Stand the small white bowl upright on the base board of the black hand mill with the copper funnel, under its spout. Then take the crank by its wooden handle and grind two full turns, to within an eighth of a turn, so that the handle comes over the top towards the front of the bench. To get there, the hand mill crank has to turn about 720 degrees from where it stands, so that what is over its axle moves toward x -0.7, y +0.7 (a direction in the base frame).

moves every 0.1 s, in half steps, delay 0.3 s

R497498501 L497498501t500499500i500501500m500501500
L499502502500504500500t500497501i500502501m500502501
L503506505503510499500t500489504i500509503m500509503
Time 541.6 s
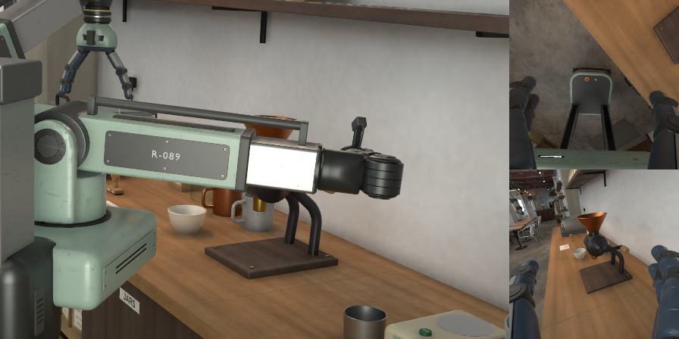C512 R537572633475507597597507524126t500425646i512574647m488574647e527566577 L415558719500600501597500478126t500575645i512426647m488426647e402508700

L508512509505520497500t500496501i500503501m500503501
L510520514508530496500t500489503i500509502m500509502
R500498500 L513526517508538496500t500482503i500514503m500514503
L517530520509544497500t500502499i500499499m500499499
L519530521511548497500t500497500i500502500m500502500
L519532521511548497500t500508497i500494498m500494498
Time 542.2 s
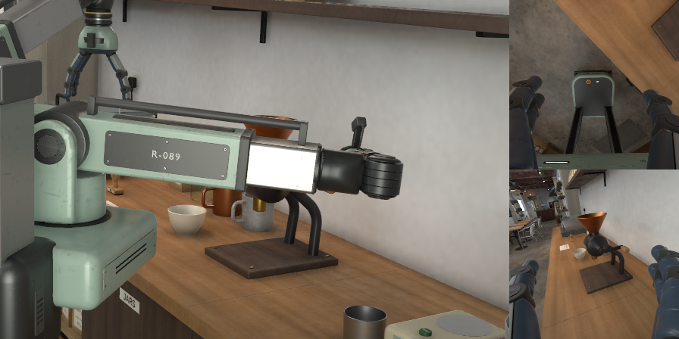C512 R537572633475507597597507524126t500425646i512574647m488574647e527566577 L416560720501600503595500469118t500567648i512432649m488432649e403509700

L518532523513548498500t500497500i500502500m500502500
L518532523513548498500t500509497i500494498m500494498
L518532523513550498500i500495498m500495498
L517534520515550500500
L517534520515550500500
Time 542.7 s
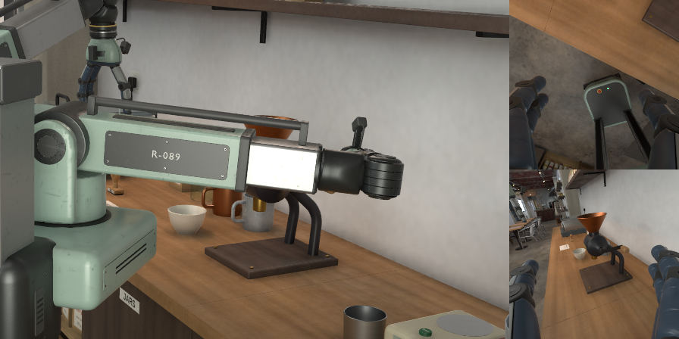C512 R537572633475507597597507524126t500425646i512574647m488574647e527566577 L420566724505599509580501440109t500563648i512436649m488436649e404515700

L519532521515548500500
L518534523516548503500
L518532523516548503500
L518532523516548503500
L519534521516548503500
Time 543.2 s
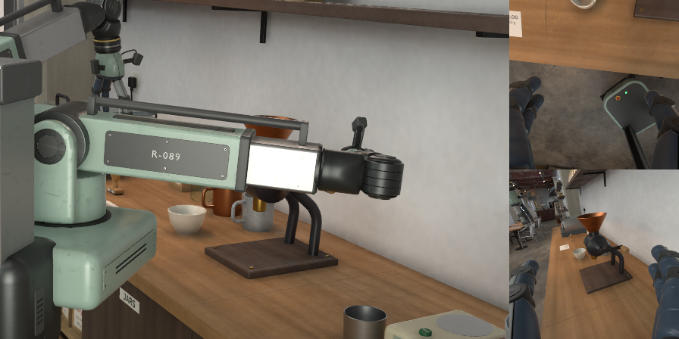C512 R537572633475507597597507524126t500425646i512574647m488574647e527566577 L424573729509598516555508417122t500570646i512431647m488431647e405521699

L519534521518548504500
L519534521517548506500
L519532521519548506500
L519532521518548508500
L519532521518546508500
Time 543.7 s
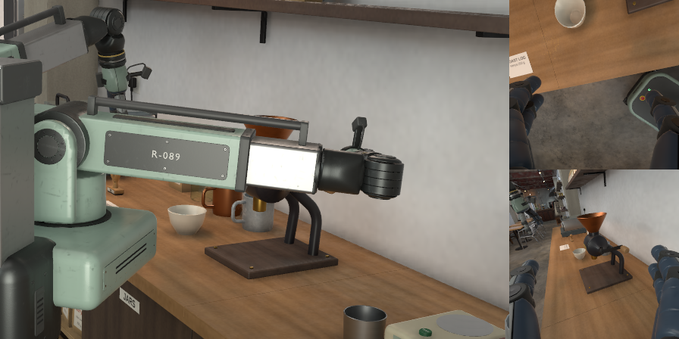C512 R537572633475507597597507524126t500425646i512574647m488574647e527566577 L428580733514596523523519405122t500570646i512431647m488431647e406528699

L518534523518546508500
L518532523518546508500
L518534523520546509500
L519532521520546509500
L519534521520546511500
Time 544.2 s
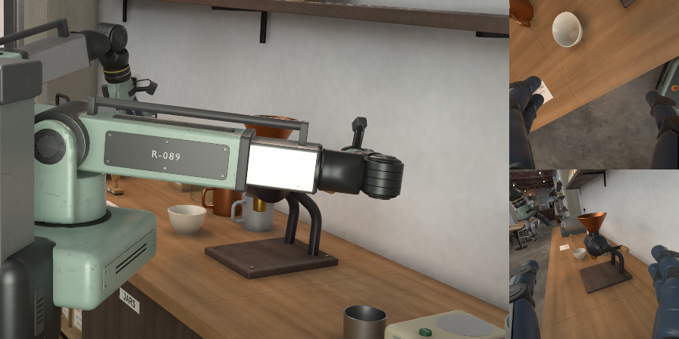C512 R537572633475507597597507524126t500425646i512574647m488574647e527566577 L432587738517594530490532406122t500570646i512431647m488431647e408535699

L519534521522544511500
L518532523521544513500
L518534523521544513500
L518532523521544513500
L519534521523544514500
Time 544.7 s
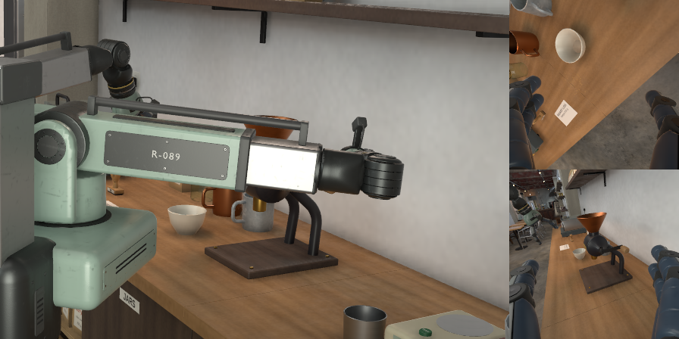C512 R537572633475507597597507524126t500425646i512574647m488574647e527566577 L437594742521591536458542420122t500570646i512431647m488431647e409542700

L519534521523544514500
L519532521522542516500
L519534521524542516500
L519532521524542516500
L517534520524542516500
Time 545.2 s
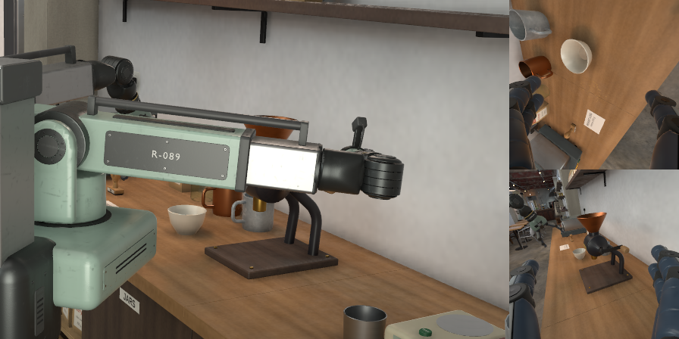C512 R537572633475507597597507524126t500425646i512574647m488574647e527566577 L440600746525587542434547441122t500570646i512431647m488431647e410550700

L519532521524542518500
L519534521524540518500
L518534523526540519500
L518534523526540519500
L518534523527540519500
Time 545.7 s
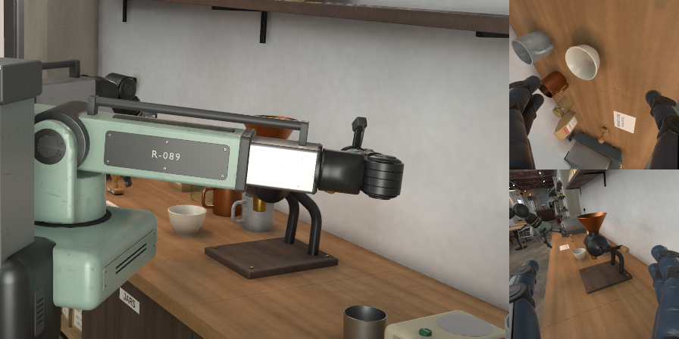C512 R537572633475507597597507524126t500425646i512574647m488574647e527566577 L444607750528583548416546471122t500570646i512431647m488431647e412558701

L518532523527538519500
L519534521527538521500
L519532521527536521500
L519534521526536523500
L518532523526536523500
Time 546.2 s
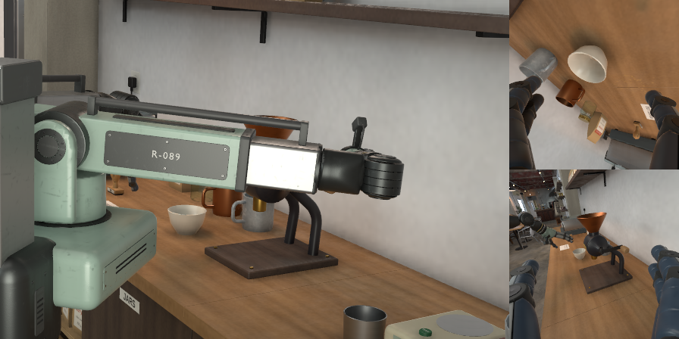C512 R537572633475507597597507524126t500425646i512574647m488574647e527566577 L449614755532578554407535504122t500570646i512431647m488431647e414566702

L519532521527536521500
L517532520527534521500
L513526517524528518500
L510522514518522516500
L506512508511514510500
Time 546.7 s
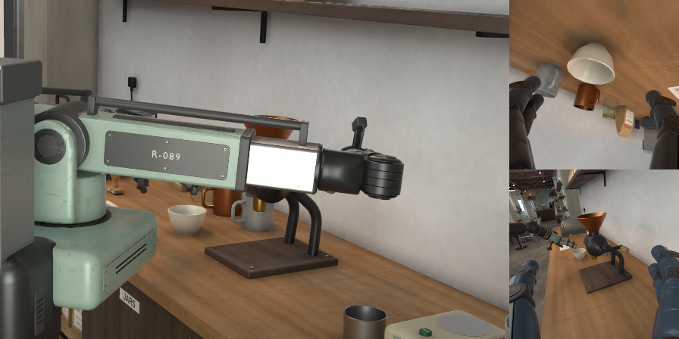C512 R537572633475507597597507524126t500425646i512574647m488574647e527566577 L453622760535572560408515537122t500570646i512431647m488431647e416575704

L503506505
hold
hold
hold
hold
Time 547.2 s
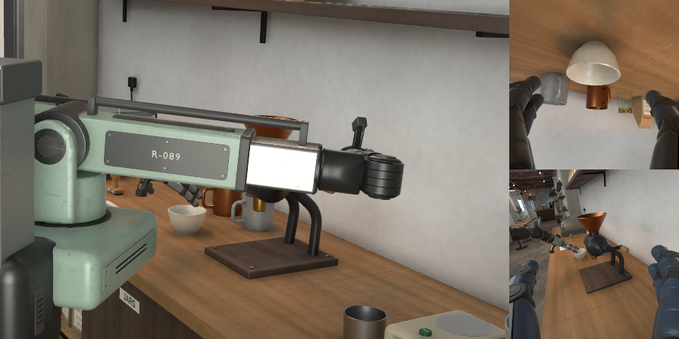C512 R537572633475507597597507524126t500425646i512574647m488574647e527566577 L455626762537568563414501550122t500570646i512431647m488431647e417580704

hold
hold
L497498501
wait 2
L503510509
L513524519
L523546535
L530560545
L530564550
L528562549
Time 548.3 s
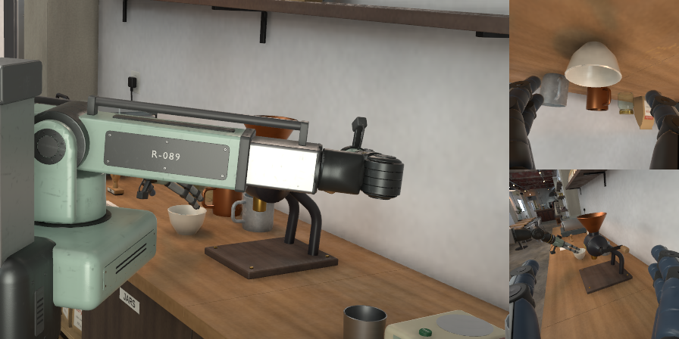C512 R537572633475507597597507524126t500425646i512574647m488574647e527566577 L456627764537568563414500551122t500570646i512431647m488431647e418581706

L523550541
L517540531
L510524520
hold
hold
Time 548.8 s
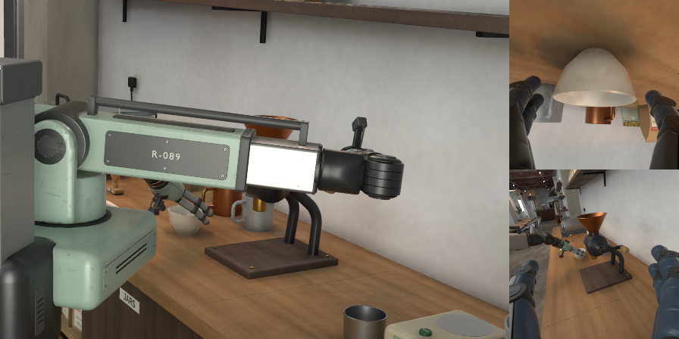C512 R537572633475507597597507524126t500425646i512574647m488574647e527566577 L462640773537568563414500551122t500570646i512431647m488431647e424592715

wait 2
Lt500488500i500511500m500511500
hold
Lt500490499i500511499m500511499
Lt500494499i500510499m500510499
Lt500496500i500511500m500511500
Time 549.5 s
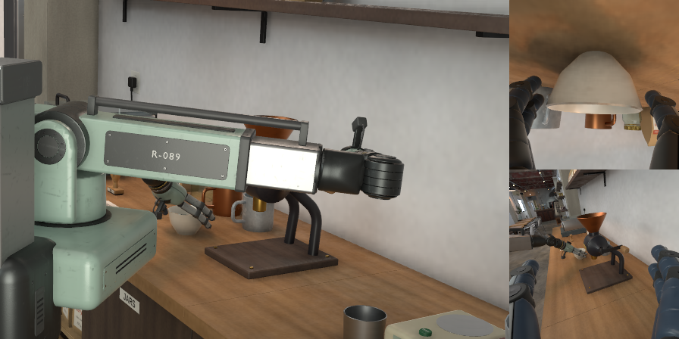C512 R537572633475507597597507524126t500425646i512574647m488574647e527566577 L464643775537568563414500551117t500568646i512434647m488434647e426595717

Lt500495500i500512500m500512500
Lt500494500i500505500m500501500
Lt500503500i500501500m500501500
Lt500495501i500505500m500506500
Lt500486501i500512500m500513500
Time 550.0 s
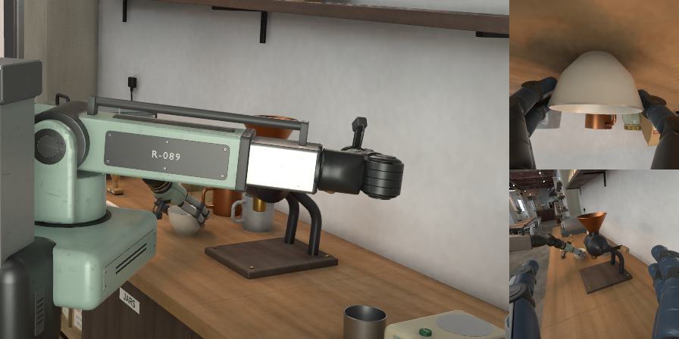C512 R537572633475507597597507524126t500425646i512574647m488574647e527566577 L464643775537568563414500551087t500556646i512452647m488451647e426595717

Lt500479500i500516499m500516499
hold
L498492499t500477499i500519499m500520499
L498480499
L500466494i500519498
L502452488m500520498
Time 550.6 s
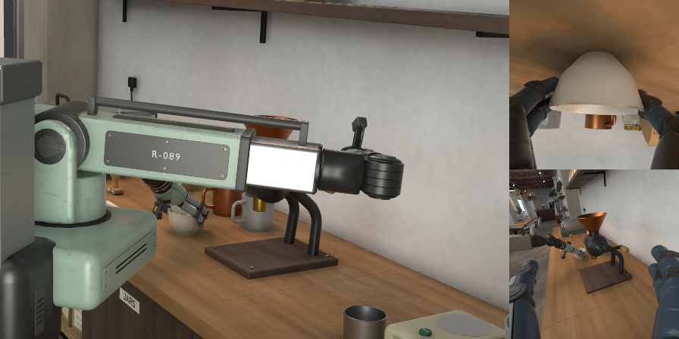C512 R537572633475507597597507524126t500425646i512574647m488574647e527566577 L464643775537568563414500551084t500554646i512454647m488452647e426595717

L506446483
L506452481
L504466482
hold
L500490494
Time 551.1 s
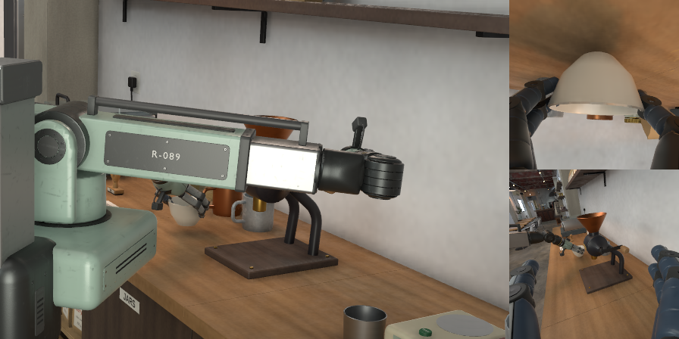C512 R537572633475507597597507524126t500425646i512574647m488574647e527566577 L464635773537568563414500551083t500553646i512454647m488452647e426589716

hold
hold
hold
L504498487500504500500
L512498470499508502500
L525500443497516501500
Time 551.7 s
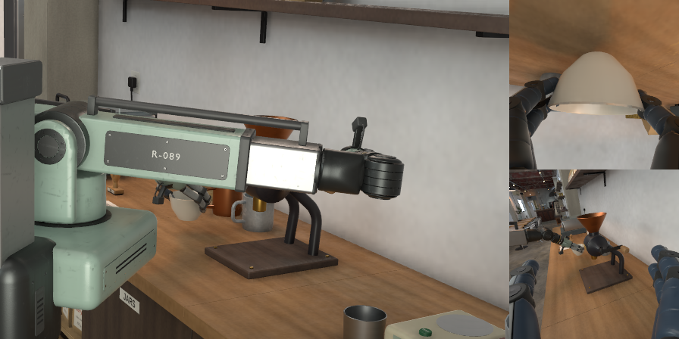C512 R537572633475507597597507524126t500425646i512574647m488574647e527566577 L465632771537568563414500551083t500553646i512454647m488452647e426586713

L536500421497522503500
L546500401497530503500
L551500386497534503500
L549500379497534501500
L543500371498536499500
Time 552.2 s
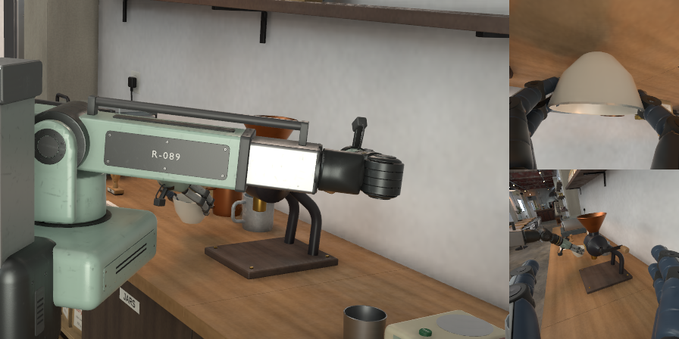C512 R537572633475507597597507524126t500425646i512574647m488574647e527566577 L468632764541569560418500557083t500554646i512454647m488452647e427585708

L537498371498536499500
L534498368499536497500
L535498371501536496500
L544500377501536496500
L568500413501530496500
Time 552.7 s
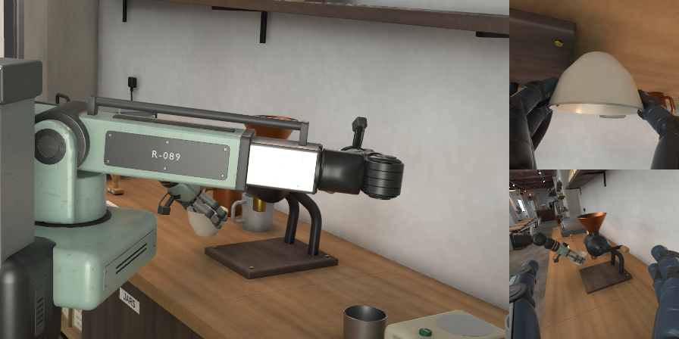C512 R537572633475507597597507524126t500425646i512574647m488574647e527566577 L478633742552570549432500573083t500553646i512454647m488452647e429585693

L591502453501524496500
L602506495
L598508521
L579512529
L555516526
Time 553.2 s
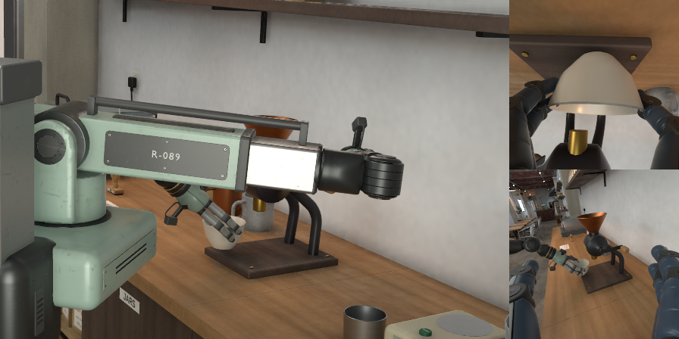C512 R537572633475507597597507524126t500425646i512574647m488574647e527566577 L490633717564569535452500588083t500553646i512454647m488452647e432585681

L532520517
L518522510
L506516506
hold
hold
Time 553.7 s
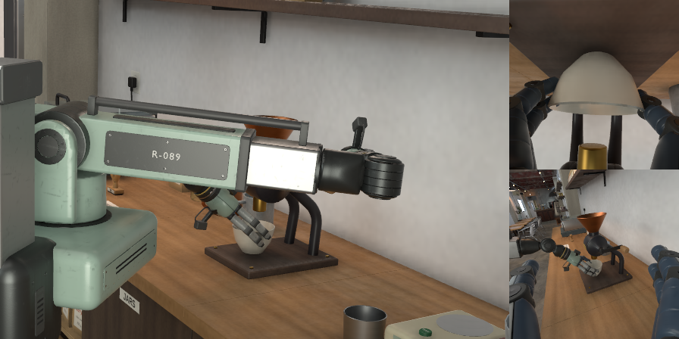C512 R537572633475507597597507524126t500425646i512574647m488574647e527566577 L506636721565569533455500589083t500553646i512454647m488452647e446589686

hold
R501502517495500496500t500505500i500494500m500494500 L497500501t500483500i500514499m500515499
R503508537490500491500t500512500i500488500m500488500 Lt500494500i500505500m500505500
R507516563482498484500i500489500m500489500 Lt500501500i500499500m500499500
R510522585476496478500t500510499i500490499m500490499 Lt500503500i500497500m500497500
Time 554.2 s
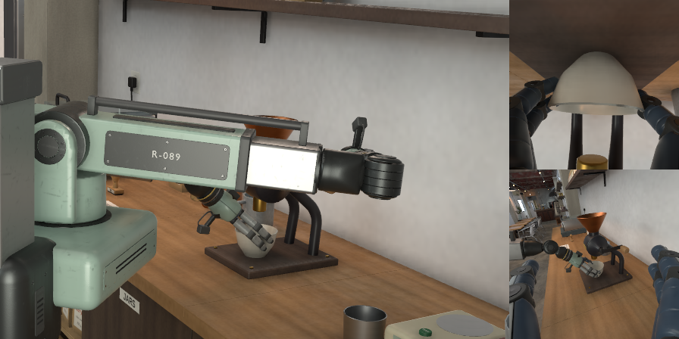C512 R537572633475507597597507524126t500425646i512574647m488574647e527566577 L507638722565568533455500589083t500553646i512454647m488452647e447591687

R516528606469494473500t500507500i500489500m500489500 Lt500505500i500495500m500495500
R518532619464494469500t500506500i500490500m500490500 L496498499t500515500i500484500m500483500
R518534626462492467500t500506500i500495500m500495500 L485492493t500509500i500484500m500485500
R518534628462490467500t500507500i500497500m500497500 L471486486t500506500m500490500
R518534628462490467500t500501501i500496500m500496500 L448476479
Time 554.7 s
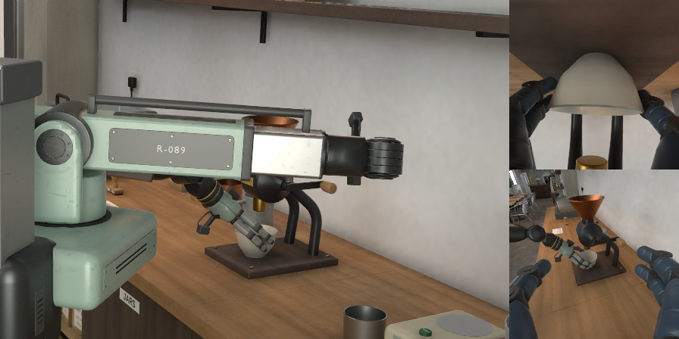C512 R539577648475524594597498526097t500441646i512555647m488555647e529562588 L507638722565568533455500589093t500558645i512449647m488448647e447591687

R520534628462488469500t500500499i500499500m500499500 L426466474t500499500i500499500
R520534628462486469500t500499500i500499500m500499500 L405456476t500499500
R520534628463486471500t500510500i500493500m500493500 L392448482
R517534623465486472500t500501500i500500499m500500499 L391446499
R516530614466486474500t500501500i500502500m500502500 L402448511
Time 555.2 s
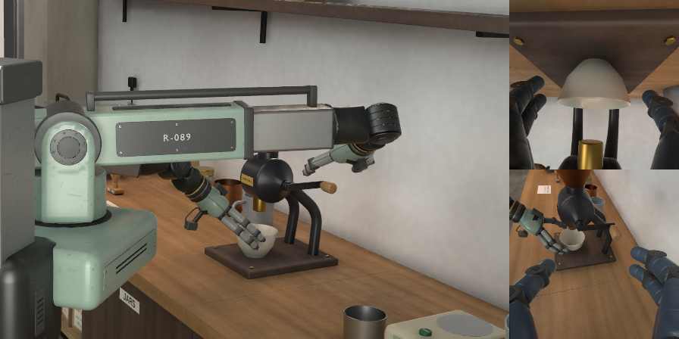C512 R543584671477550583593486535087t500446646i512550647m488550647e533554614 L500635719565568533455500589115t500567646i512435647m488434647e441588684

R512524594471488478500 L420458521
R508518572480490485500 L441468521
R505510544489494490500 L465480516
hold
hold
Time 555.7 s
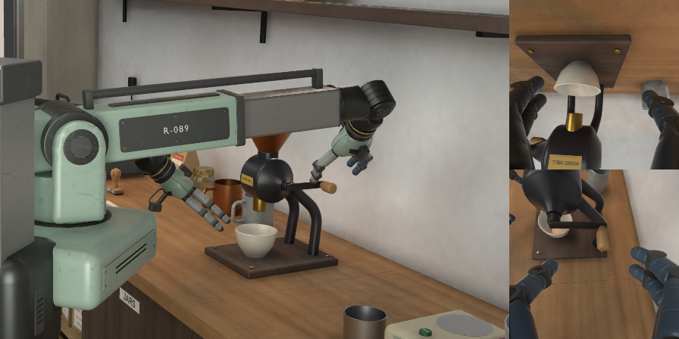C512 R547592696480574564585480549085t500448646i512550647m488550647e537549643 L479625719565568533455500589114t500566646i512435647m488434647e422580681

R499498502498500499500
hold
R497498501 L498498499
hold
L498498499
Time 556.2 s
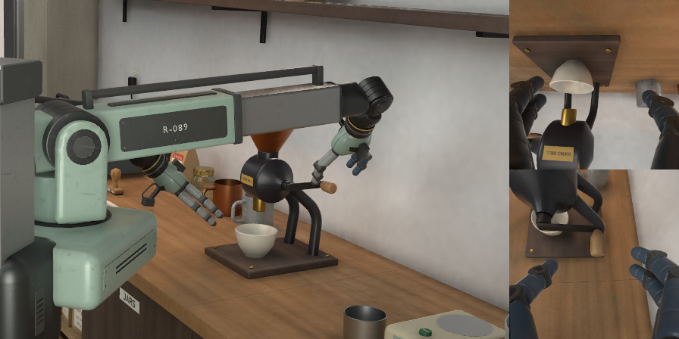C512 R548593700482577561583479552085t500448646i512550647m488550647e537548650 L476623720565568533455500589114t500566646i512435647m488434647e418578683

hold
R496496499
hold
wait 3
Rt500509500i500483500m500491500
Ri500487502
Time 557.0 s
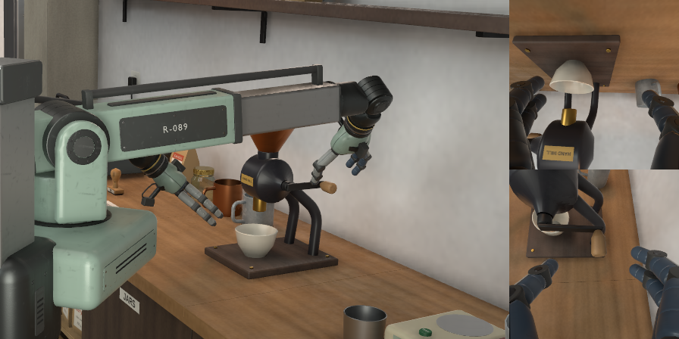C512 R548593700481577561583479552085t500448646i512550647m488550647e537548650 L476623720565568533455500589114t500566646i512435647m488434647e418578683

Ri500483499m500492500
Ri500484498
Ri500484498
Ri500484497
Ri500484496
Ri500485495
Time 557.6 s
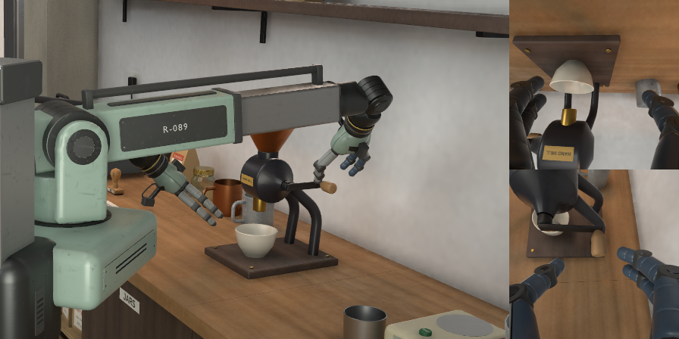C512 R548593700481577561583479552064t500457646i512534647m488542647e537548650 L476623720565568533455500589114t500566646i512435647m488434647e418578683

Ri500485494
Ri500486493
Ri500486493
Ri500487492
Ri500487491
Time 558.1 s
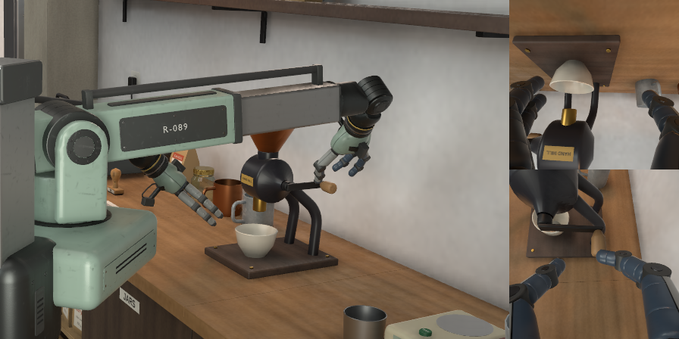C512 R548593700481577561583479552051t500457646i512508641m488541647e537548650 L476623720565568533455500589114t500566646i512435647m488434647e418578683

Ri500488491
R498502506i500489490
R496512513i500492492
R493526523i500495493
R489540534i500498494
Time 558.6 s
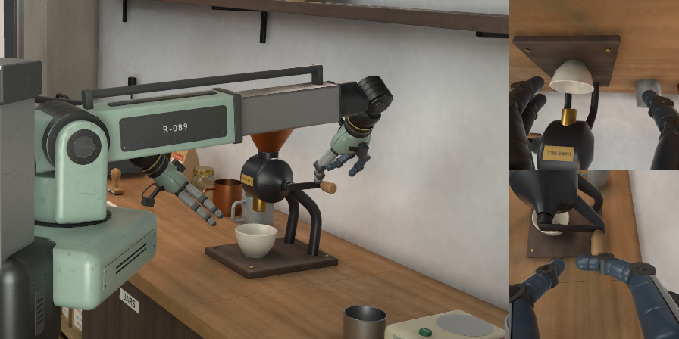C512 R548593700481577561583479552041t500457646i512490630m488541647e537548650 L476623720565568533455500589114t500566646i512435647m488434647e418578683

R485548539i500499495
R487550542i500499495
R486546537i500499495
R488536532t500501499i500499495
R491526522t500504499i500499495
